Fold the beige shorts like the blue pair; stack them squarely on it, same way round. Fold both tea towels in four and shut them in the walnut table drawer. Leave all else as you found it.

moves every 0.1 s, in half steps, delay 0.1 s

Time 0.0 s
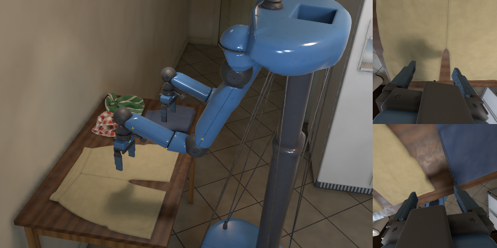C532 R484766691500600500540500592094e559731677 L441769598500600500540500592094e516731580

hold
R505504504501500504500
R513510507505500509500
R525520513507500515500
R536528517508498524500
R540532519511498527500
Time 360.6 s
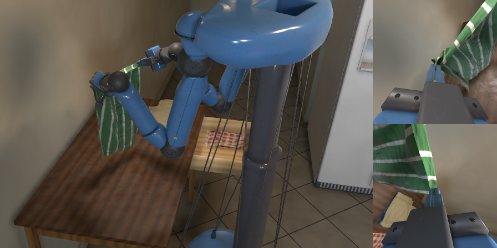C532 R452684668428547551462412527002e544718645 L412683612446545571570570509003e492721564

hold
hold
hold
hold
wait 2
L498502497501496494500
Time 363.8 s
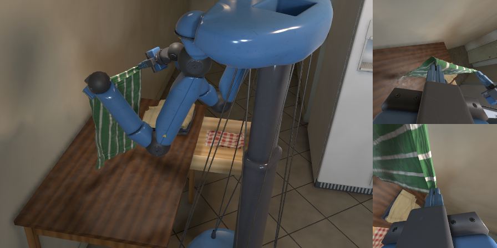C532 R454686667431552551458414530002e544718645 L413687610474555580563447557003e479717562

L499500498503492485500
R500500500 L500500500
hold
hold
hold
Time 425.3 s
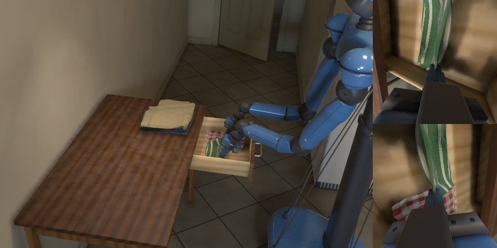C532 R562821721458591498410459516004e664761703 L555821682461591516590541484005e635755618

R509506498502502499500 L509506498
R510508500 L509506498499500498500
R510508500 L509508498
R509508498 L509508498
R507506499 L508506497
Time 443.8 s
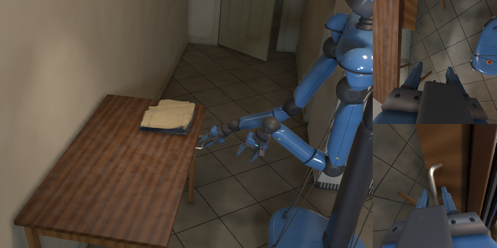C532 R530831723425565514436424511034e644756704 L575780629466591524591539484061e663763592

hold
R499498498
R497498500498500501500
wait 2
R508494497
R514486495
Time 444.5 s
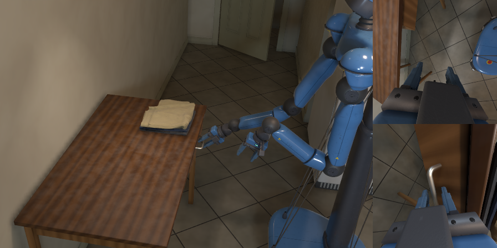C532 R530830723425564513437423512034e644755704 L575780629466591524591539484061e663763592

R521482494
R526478495
R529476495
R526476495
R520482497
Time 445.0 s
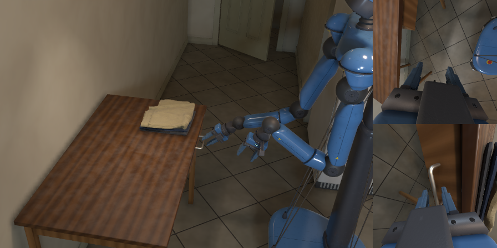C532 R536825722425564513437424512034e654759703 L575780629466591524591539484061e663763592

R514488499
R507494499
hold
hold
R515488496502500499540 L500500500500500500534
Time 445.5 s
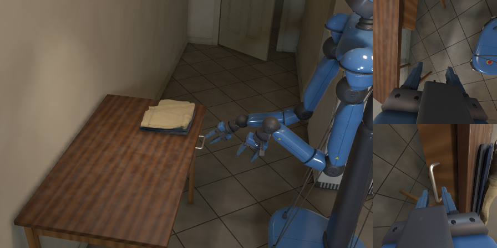C532 R539822721425564513437423512034e659760702 L575780629466591524591539484061e663763592

R531476494502500496540
R545464493499500493540
R554452491498498491540
R557448491498498491540
R554446494498500491536
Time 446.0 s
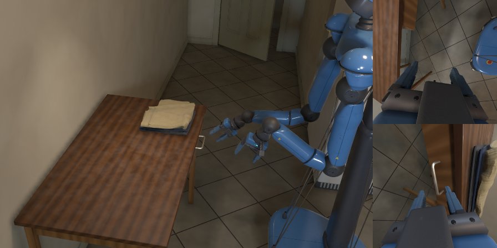C532 R548814720428568513433427511058e669762700 L575780629466591524591539484091e663763592

R548444496500500490500
R544442498500500490500
R543440500497500490500
R541436501497500490500
R540434502498500491500
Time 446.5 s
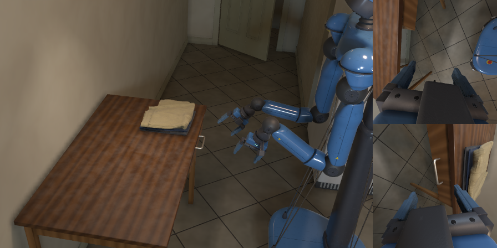C532 R562798718434575512427433512094e679763699 L575780629466591524591539484094e663763592

R538434503498500491500
R538432506500500490500
R533432507500500490500
R523444507498500491500
R515460506498500494500
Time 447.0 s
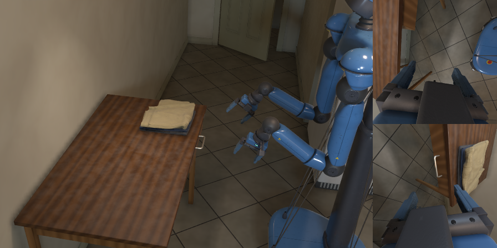C532 R573779719441580511421440513094e680763699 L575780629466591524591539484094e663763592

R505478504
hold
hold
R500500500
hold
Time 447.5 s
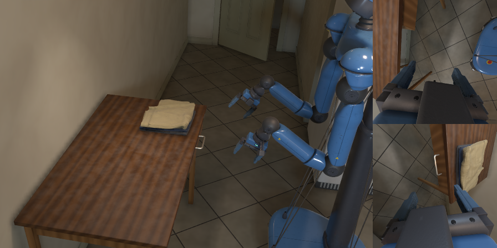C532 R575774720443582510419442514094e678763699 L575780629466591524591539484094e663763592

hold
hold
hold
hold
hold
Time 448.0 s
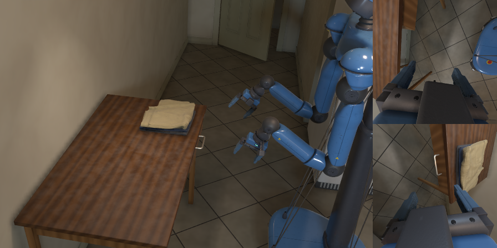C532 R575774720443582510419442514094e678763699 L575780629466591524591539484094e663763592

done
